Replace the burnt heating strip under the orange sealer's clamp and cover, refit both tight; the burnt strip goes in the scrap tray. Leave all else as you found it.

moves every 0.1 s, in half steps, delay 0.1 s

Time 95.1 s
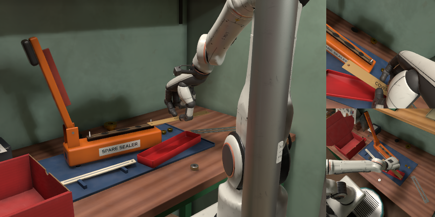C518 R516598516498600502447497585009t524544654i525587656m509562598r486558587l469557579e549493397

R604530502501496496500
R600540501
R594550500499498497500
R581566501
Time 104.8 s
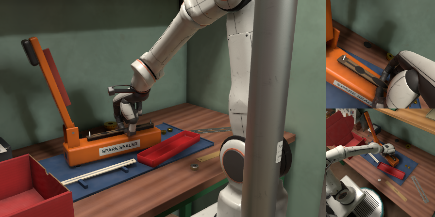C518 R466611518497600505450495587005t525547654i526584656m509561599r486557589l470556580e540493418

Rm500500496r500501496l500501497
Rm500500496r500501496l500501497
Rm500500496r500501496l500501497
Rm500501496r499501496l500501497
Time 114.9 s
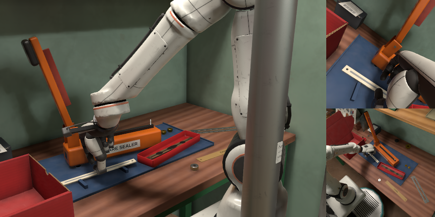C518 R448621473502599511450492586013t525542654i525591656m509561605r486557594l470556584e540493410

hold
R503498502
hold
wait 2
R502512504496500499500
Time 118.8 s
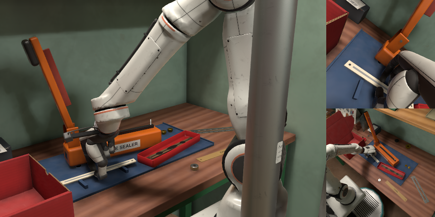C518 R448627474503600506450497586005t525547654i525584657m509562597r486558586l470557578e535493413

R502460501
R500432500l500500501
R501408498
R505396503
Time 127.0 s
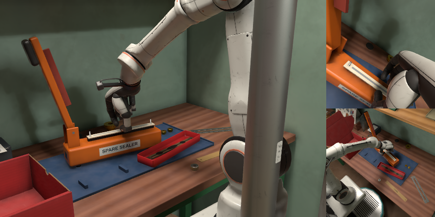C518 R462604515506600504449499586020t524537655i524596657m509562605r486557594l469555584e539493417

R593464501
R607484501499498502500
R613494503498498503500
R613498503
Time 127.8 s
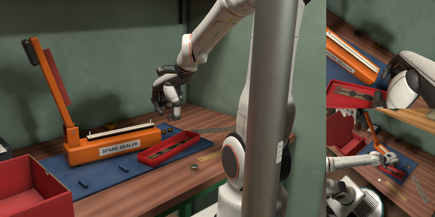C518 R505597516501600503447498584020t524537655i524596657m509562605r486557594l469555584e551493397

R613516500497498501500
R612522502497496501500
R612532502497496501500
R604544502
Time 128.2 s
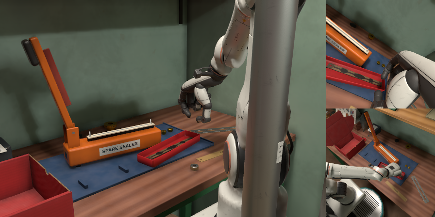C518 R529600516498600504445496583020t524537655i524596657m509562605r486557594l469555584e548493397

R593558501
R579570500498500499500
R553576499
R528574497
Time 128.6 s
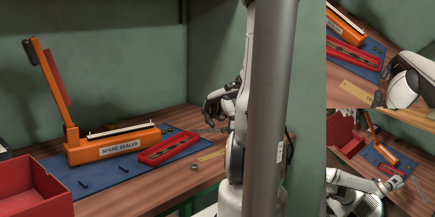C518 R551613517497600503444495583020t524537655i524596657m509562605r486557594l469555584e550492412

R511562498
R503544499
R500522500
hold
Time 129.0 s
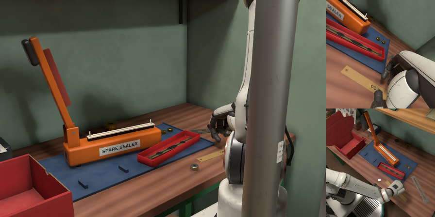C518 R553625517497600503444496583020t524537655i524596657m509562605r486557594l469555584e553493419

R499500497
hold
R498500499
R498508499
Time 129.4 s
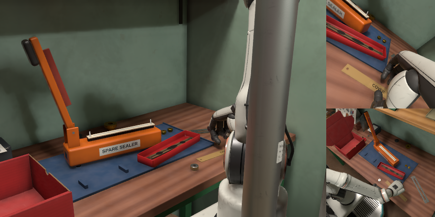C518 R553625516498600503444496583020t524537655i524596657m509562605r486557594l469555584e553493419

R499518497
R499520497
R500516500
R500508500
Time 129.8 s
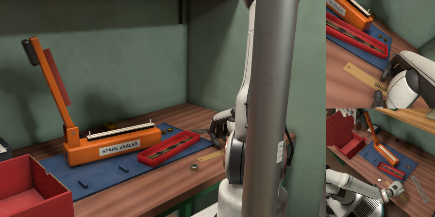C518 R553628516498600503444496583020t524537655i524596657m509562605r486557594l469555584e553493421

hold
hold
hold
R500502500
R500506500
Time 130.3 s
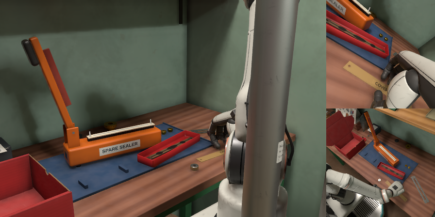C518 R553630516498600503444496583020t524537655i524596657m509562605r486557594l469555584e554494422

R498506499
R499506497
hold
hold
Rt500503500i500497500
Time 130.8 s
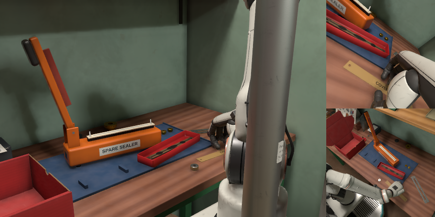C518 R553630516498600503444496583020t524537654i524596656m509562605r486557594l469555584e554494423

Rt500505500i500495500
hold
Rt500503501i500496501
Ri500496501
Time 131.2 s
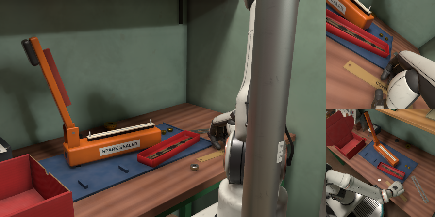C518 R553630516498600503444496583014t524541654i524592656m509562605r486557594l469555584e554494423

Ri500496501
Rt500502500i501495500
Rt500503500i501495500
Rt500504500i500495500
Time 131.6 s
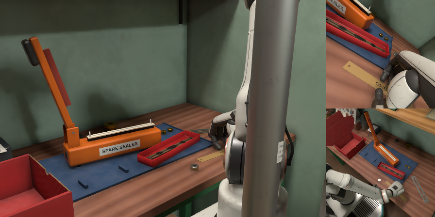C518 R553630516498600503444496583011t524542655i525588657m509562605r486557594l469555584e554494423

Rt500501499i500498499m500500499
Rt500503498i500496498m500500496r500501497l501501497
Rt501505498i501495497m500499495r500500496l501501496
Rm500500495r500500496
Rt501506499i501494498m500500495r500500496l501501496
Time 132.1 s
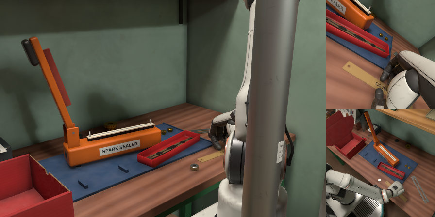C518 R553630516498600503444496583011t524542654i525588656m509562602r486557591l470556582e554494423

Rm500500496r500500496
Rm500500496r500500496l501501497
Rm500500496r500501496l500501497
R500494500m500500496r499501496l500501497
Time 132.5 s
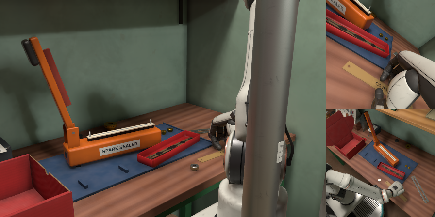C518 R553630516498600503444496583011t524543654i525588656m509562596r486557586l470557578e554494423

R498474499m500500496r499501496l500501497
R494450498
R481426500m500502498r500502498l500501498
R464414500
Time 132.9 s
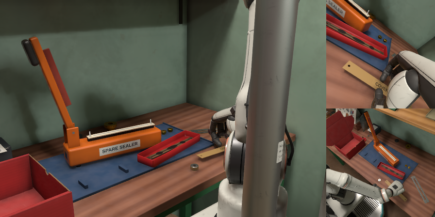C518 R552623516498600503444496583011t525542655i525587656m509562591r486558582l470559574e551493414

R443416499
R425426498t500507497m500501499r499502498
R412442499
R403454498500502500500
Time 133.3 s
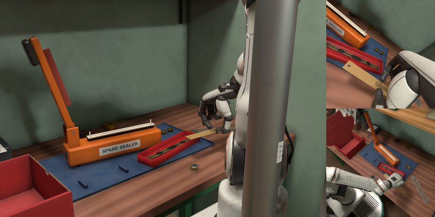C518 R541608516498600503444496583012t524542655i525587656m509564590r486560580l469560573e548492403

R398466498
R394472497501504503500
R396480498
R396484498501502503500
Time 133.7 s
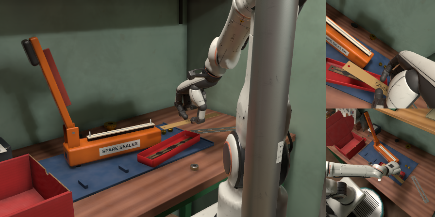C518 R517599516499600503446497584012t524542655i525587657m509564589r485561579l469560572e550493396

R393490499501502503500
R391494498501504503500
R392498496
R394498497501502503500
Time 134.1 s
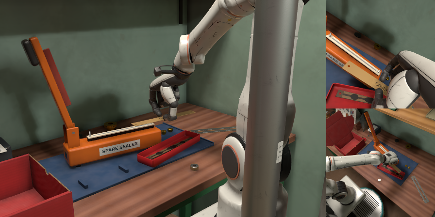C518 R493597515499600503448497585012t524542655i525587657m509564589r485561579l469560572e550492402

R396500498501502503500
R401502497501502503500
R413502498501502503500
R429504499501502503500
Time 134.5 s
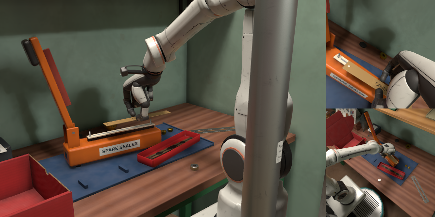C518 R471597515499600503449497586012t524542655i525587657m509564589r485561579l469560572e545492411

R453514498
R473520497
R491514499
hold
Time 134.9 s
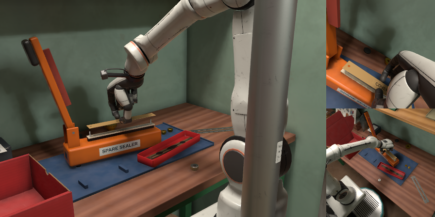C518 R461599515499600503450497586012t524542655i525587657m509564589r485561579l469560572e542493415

R503500499
hold
hold
R502504501500502500500
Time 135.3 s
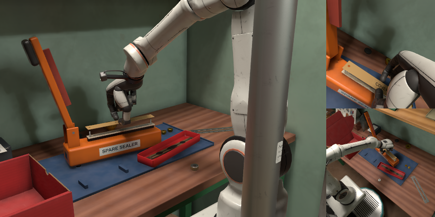C518 R461600515498600503450496586012t524542655i525587657m509564589r485561579l469560572e542493414

R502508501
R502512501500502500500
R502510501501504498500
hold
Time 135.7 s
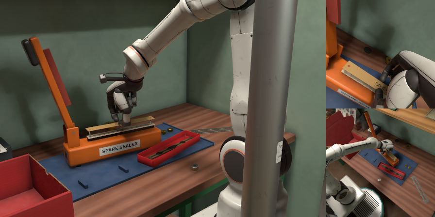C518 R461602515499600503451497587012t524542655i525587657m509564589r485561579l469560572e541493415

R501500498
hold
hold
hold
R503498499500498500500
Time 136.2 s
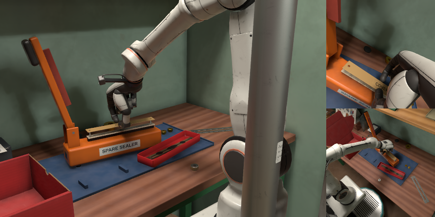C518 R461602515499600504452496588012t524542655i525587657m509564589r485561579l469560572e541493416

hold
R501502498
R501506498
R501506498
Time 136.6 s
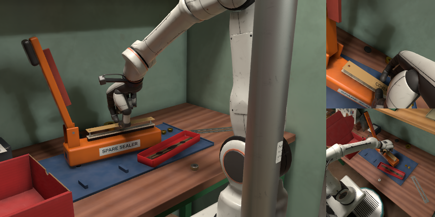C518 R461602515499600504451496587012t524542655i525587657m509564589r485561579l469560572e541493416

R502504501
hold
R501500498
hold
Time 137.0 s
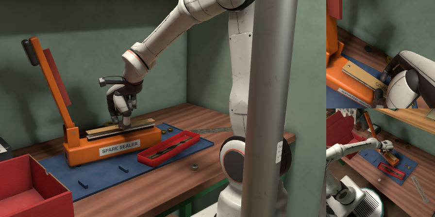C518 R461604515499600504451497587012t524542655i525587657m509564589r485561579l469560572e540493416

hold
hold
R502504501
R502508501
R503510499
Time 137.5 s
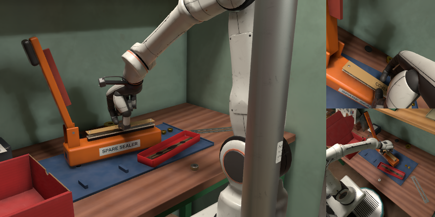C518 R461604515499600504451496587012t524542655i525587657m509564589r485561579l469560572e540493416

R501508498
R501508498
R501508498
R503510499
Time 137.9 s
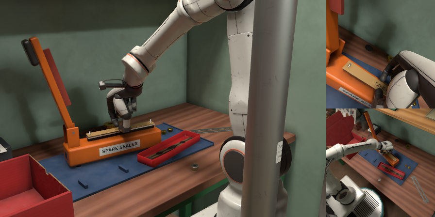C518 R461607515499600504451497587012t524542655i525587657m509564589r485561579l469560572e539493417

R503508499
R501496498t501505498i501495499
Rt501504499i500496499m500499502r500500502l501499501
Rm500499504r500499503l501499503
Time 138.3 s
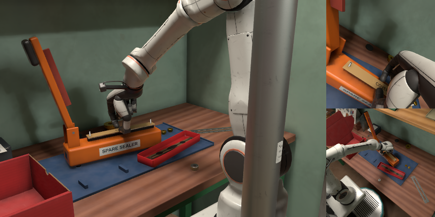C518 R461607515499600504451497587011t524544654i525587657m509564589r485561579l469560572e539493417

Rm500499504r500499503l501498503
hold
hold
Rt500502499i500498499
Rt500501500i500499500l500501500
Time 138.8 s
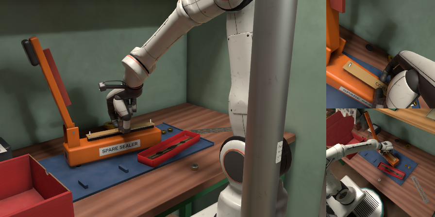C518 R461607515499600504451497587010t524544654i525587657m509563593r486559583l469558575e539493417

Rt500499500i500501500m500500499
Rt500498500i500502500
Rt500497500i500503500
Rt500496500i499504500m500500501
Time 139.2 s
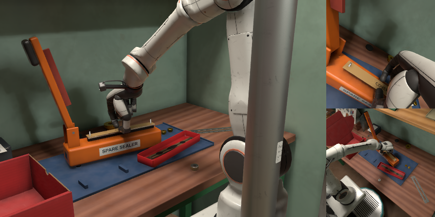C518 R461607515499600504451497587012t524542654i525588657m509563593r486559583l469558575e539493417

Rt500492500i499509499m500499505r500499503l501498503
Rt499491501i499510499m500499508l501498504
Rt499494500m500500508l500499503
Rm500500507r500500503l500500502
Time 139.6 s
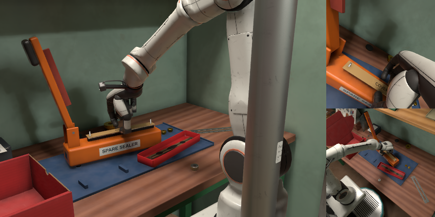C518 R461607515499600504451496587027t523533655i524600656m509562600r486558586l469556579e539493417

Rl501500502
Rr500500503l501500502
Rm500500501r500500503l501500502
Rr500500503l500500502
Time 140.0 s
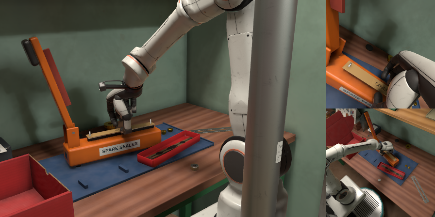C518 R461607515499600504451496587027t523532654i524600656m509562605r486558589l469556581e539493417

R502490501r500500503l500500502
R502476501r500499502l500500502
R514462507r500499502
R539456521500502500500l501499501
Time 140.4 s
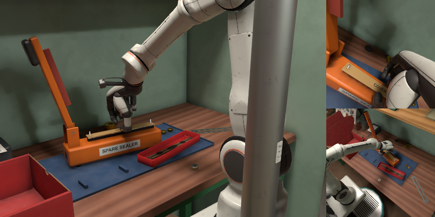C518 R461604515499600504451496587027t523532654i524600656m509562605r486558593l469556584e540493417

R563462535500506500500l501499501
R583476545500508500500
R593488552500508500500
R596498554500508500500
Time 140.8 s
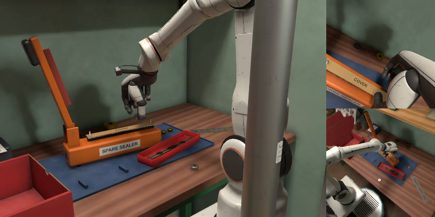C518 R478597525499600504456496590027t523532654i524600656m509562605r486557594l470555585e544492413

R595500556500508500500
R595500556501508498500
R594500553501508498500
R594500553501510498500
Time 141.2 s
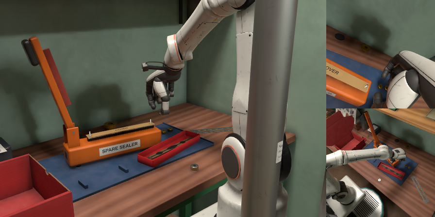C518 R496597536498600503460496592027t523532654i524600656m509562605r486557594l470555585e545493415

R596500554501510498500
R593500552499508497500
R594502553499508497500
R594506553501510498500
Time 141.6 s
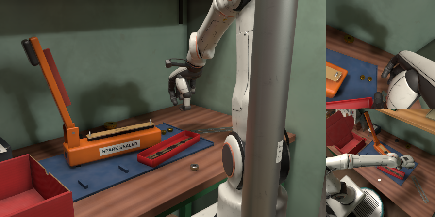C518 R517597547499600503466497594027t523532654i524600656m509562605r486557594l470555585e546493422

R593512552501510498500
R593516552501510498500
R590522552501512498500
R587532550503512499500
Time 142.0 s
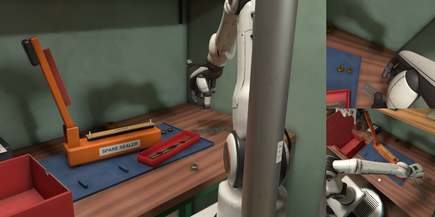C518 R537600559499600502473497596027t523532654i524600656m509562605r486557594l470555585e549496432

R580546546503508499500
R568558538
R553568528
R532570517
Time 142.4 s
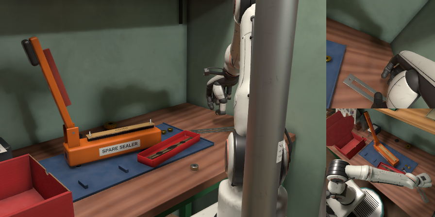C518 R554611569498600502478497597027t523532654i524600656m509562605r486557594l470555585e553501444

R514562507
R504550501
R499534497
hold
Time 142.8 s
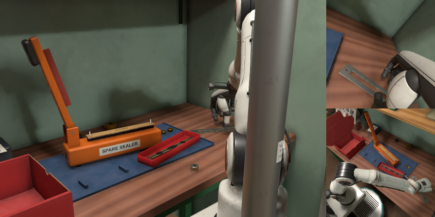C518 R558625571499600503478497597027t523532654i524600656m509562605r486557594l470555585e556506453

R498502499
hold
hold
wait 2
R498496496
